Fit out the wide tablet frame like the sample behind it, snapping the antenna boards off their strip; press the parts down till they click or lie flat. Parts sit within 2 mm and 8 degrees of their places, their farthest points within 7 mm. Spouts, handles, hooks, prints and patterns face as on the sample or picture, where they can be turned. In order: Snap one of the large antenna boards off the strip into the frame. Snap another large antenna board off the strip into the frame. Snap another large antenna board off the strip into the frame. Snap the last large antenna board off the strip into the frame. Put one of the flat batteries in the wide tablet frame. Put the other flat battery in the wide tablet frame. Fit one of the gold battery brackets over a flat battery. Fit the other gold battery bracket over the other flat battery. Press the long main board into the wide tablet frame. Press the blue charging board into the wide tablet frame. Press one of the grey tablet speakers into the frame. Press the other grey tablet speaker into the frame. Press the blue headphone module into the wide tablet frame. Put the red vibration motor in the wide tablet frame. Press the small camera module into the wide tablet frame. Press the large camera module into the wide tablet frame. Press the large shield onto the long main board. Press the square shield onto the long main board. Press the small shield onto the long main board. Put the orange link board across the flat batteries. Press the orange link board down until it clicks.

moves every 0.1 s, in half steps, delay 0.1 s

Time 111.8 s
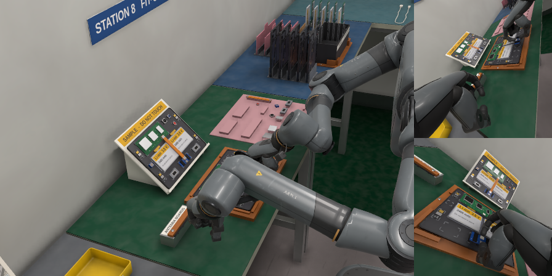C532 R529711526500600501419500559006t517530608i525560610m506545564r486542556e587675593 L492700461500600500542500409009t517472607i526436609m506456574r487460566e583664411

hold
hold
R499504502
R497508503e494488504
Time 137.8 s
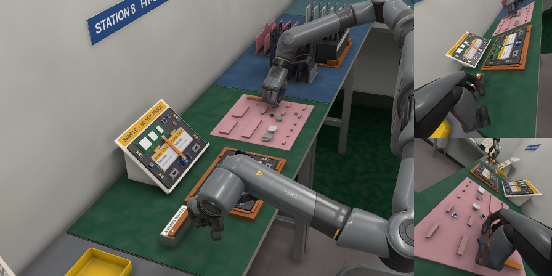C532 R555717642501600500440500420009t517528607i526564609m506544574r487540567e646632650 L492700461500600500542500409009t517472607i526436609m506456574r487460566e583664411

hold
hold
Rt500502500i500498500
Rt500505500i500495500
hold
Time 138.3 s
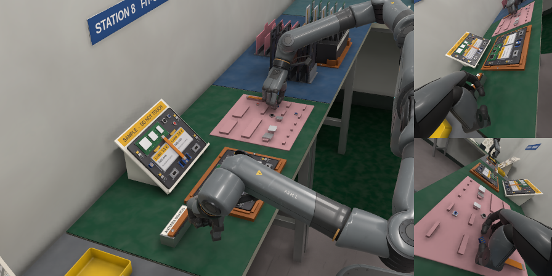C532 R555718642500600500440500420009t518529607i526564609m506544574r487540567e646633650 L492700461500600500542500409009t517472607i526436609m506456574r487460566e583664411

Ri500495500
Rt500497500i500499500
Rt500499499i500498498r500500499
Rt501502498i500496497m500500497r500500497
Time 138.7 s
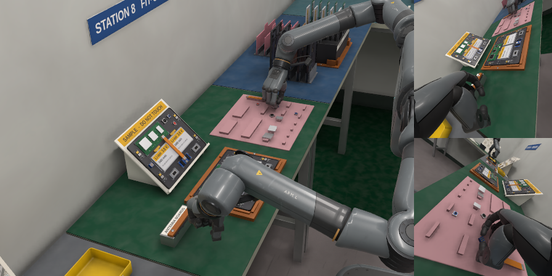C532 R555717641500600500440500420004t517531608i525560609m506544574r487540567e646632650 L492700461500600500542500409009t517472607i526436609m506456574r487460566e583664411

Rt501506498i500494497
Rm500500497r500500497
Rm500500497r500500497
Rm500500497r500500497
